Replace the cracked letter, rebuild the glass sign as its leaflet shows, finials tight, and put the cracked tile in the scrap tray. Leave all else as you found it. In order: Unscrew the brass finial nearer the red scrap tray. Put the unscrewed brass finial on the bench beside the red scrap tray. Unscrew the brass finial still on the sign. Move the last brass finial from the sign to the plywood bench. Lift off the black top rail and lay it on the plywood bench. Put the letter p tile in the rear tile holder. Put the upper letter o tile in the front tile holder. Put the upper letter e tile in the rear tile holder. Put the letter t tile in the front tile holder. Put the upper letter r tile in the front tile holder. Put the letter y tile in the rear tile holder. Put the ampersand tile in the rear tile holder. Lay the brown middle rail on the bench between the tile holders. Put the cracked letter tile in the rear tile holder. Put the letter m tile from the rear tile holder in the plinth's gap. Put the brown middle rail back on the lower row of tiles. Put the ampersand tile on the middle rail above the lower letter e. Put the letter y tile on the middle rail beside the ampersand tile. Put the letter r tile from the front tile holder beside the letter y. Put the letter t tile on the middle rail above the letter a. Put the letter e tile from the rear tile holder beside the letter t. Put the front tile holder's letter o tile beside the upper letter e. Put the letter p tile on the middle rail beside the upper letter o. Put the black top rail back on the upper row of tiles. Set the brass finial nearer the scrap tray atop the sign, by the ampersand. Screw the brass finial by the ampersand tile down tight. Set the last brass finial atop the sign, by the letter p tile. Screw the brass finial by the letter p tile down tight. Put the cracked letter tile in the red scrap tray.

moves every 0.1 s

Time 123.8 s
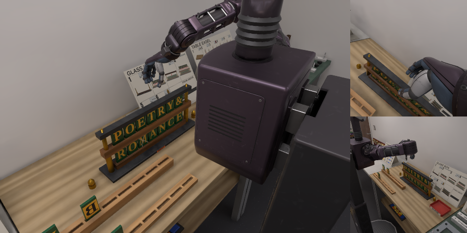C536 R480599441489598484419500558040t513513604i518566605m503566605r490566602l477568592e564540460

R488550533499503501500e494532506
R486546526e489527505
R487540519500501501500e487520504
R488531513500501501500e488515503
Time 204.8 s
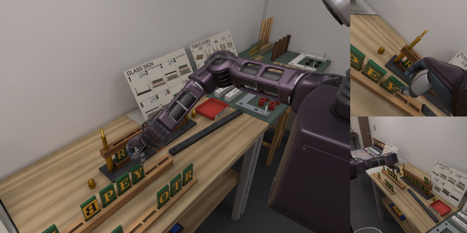C536 R467649401498600502428497569028t513519605i520560605m506560605r492534555l481534549e535575416

R520478546l501499501
R522478550499500499500
R522479551e537482524
R522479552e535483520
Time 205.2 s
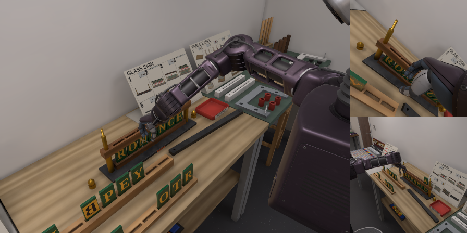C536 R476641422498600501428498569028t513519605i520560605m506560605r492533556l482533550e549567427

R522481551e535485517
R522482551500499499500
R522482552
R522483553
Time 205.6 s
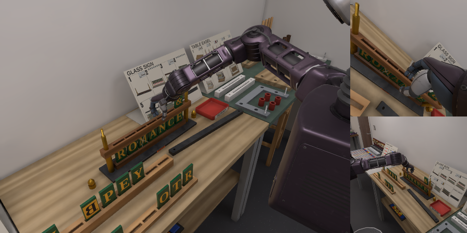C536 R485633444499600501427499568028t513519605i520560605m506560605r492533556l482533550e563562434

R522484553500500499500
R522485553
R522487553
R522489552500499500500
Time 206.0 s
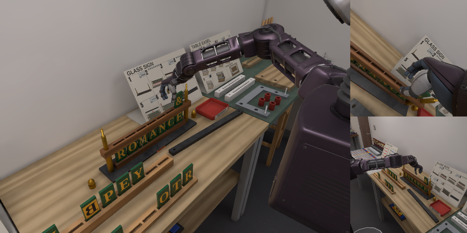C536 R494628467500600500427500568028t513519605i520560605m506560605r492533556l482533550e573562436

R520493547
R517497539
R512501528
R508503517
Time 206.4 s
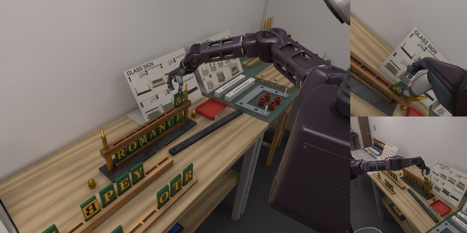C536 R500627482500600500426500568028t513519605i520560605m506560605r492533556l482533550e576565437

R504502507
hold
R500499499
R500499499500500499500
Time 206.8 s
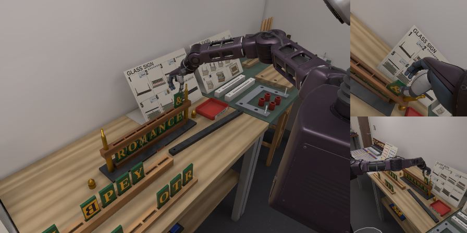C536 R501628483500600500426500568028t513519605i520560605m506560605r492533556l482533550e576566437

hold
hold
hold
R500505497500501501500t500506500i500495500m499495500
